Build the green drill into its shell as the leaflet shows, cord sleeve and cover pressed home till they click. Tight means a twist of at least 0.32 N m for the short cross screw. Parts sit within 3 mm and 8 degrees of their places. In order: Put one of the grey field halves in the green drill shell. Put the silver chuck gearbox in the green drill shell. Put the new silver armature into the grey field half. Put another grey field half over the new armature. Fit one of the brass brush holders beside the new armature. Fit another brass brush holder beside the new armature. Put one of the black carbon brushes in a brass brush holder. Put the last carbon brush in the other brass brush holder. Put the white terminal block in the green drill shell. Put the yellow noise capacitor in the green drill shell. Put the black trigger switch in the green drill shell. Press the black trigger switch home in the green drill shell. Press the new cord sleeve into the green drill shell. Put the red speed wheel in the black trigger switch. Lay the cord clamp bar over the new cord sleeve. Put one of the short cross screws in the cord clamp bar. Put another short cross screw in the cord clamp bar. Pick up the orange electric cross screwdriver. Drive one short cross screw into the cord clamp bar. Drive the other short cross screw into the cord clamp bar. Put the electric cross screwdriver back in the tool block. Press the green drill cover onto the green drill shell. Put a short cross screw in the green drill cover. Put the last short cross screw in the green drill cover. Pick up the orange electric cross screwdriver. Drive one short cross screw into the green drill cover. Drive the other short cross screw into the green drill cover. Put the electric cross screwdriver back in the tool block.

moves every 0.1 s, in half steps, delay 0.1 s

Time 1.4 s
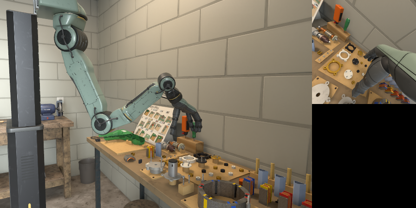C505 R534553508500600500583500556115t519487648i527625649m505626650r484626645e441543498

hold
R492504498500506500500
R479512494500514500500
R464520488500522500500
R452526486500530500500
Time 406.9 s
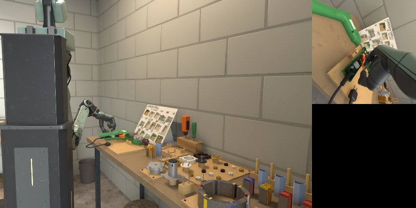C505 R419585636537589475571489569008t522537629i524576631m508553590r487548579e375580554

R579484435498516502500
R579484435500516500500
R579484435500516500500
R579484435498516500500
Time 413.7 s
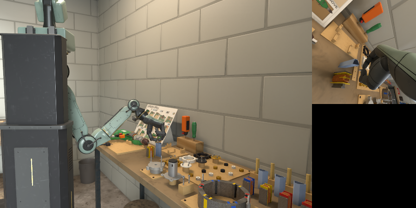C505 R502583568519590461595493531000t522543629i525564631m508553583r487549573e403580539

R412504568500464502500
R412506568502464502500
R410506567502464502500
R410504567500462502500
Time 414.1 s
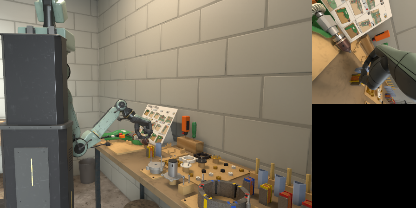C505 R483583583529590468583493556000t522543629i525564631m508553583r487549573e391583536

R412504568500462502500
R414504568502464502500
R414506568502464502500
R413504566502464502500
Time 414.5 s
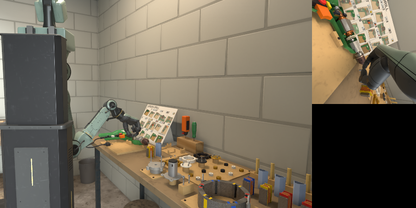C505 R464584598537590477564493577000t522543629i525564631m508553583r487549573e383584533

R412504568502466502500
R414504568500470502500
R414504570500476502500
R414504570502482502500
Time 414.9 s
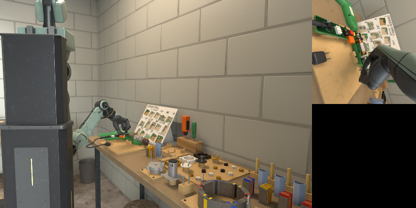C505 R445584613541590486543494590000t522543629i525564631m508553583r487549573e380585532

R414504570502488502500
R414504570
R421504565
R431504557502498500500
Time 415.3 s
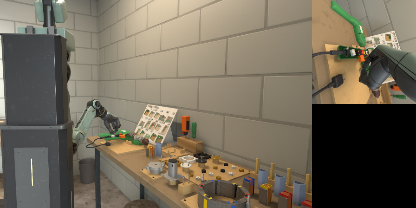C505 R426585628542590490534494594000t522543629i525564631m508553583r487549573e378584537

R453510539
R476518517
R493514505
hold
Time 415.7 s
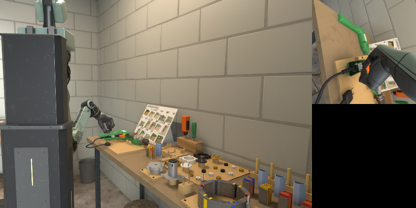C505 R415587637543590491534494594000t522543629i525564631m508553583r487549573e377583542

R500500500
hold
hold
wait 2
R500506500498500502500
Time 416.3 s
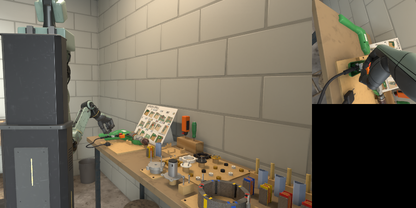C505 R415588638542590491534493594000t522543629i525564631m508553583r487549573e376583541

R500512502
R500512502498502500500
R500510500
R500506500
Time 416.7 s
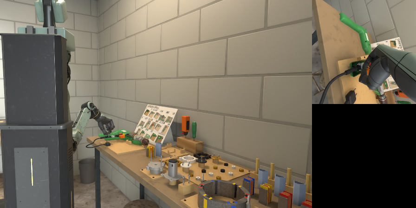C505 R415590638542590490535495594000t522543629i525564631m508553583r487549573e376583541

R500504500
hold
R500502500
hold
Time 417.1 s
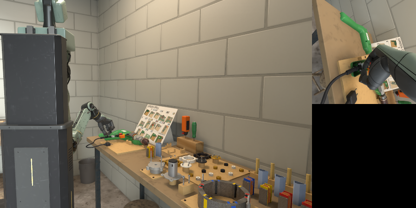C505 R415591638542590489535495594000t522543629i525564631m508553583r487549573e376584541

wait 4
R500502500
R500506500i500498499m500500499
Rt500501500i500499500m500500499
Rt500499500i500501500m500500501
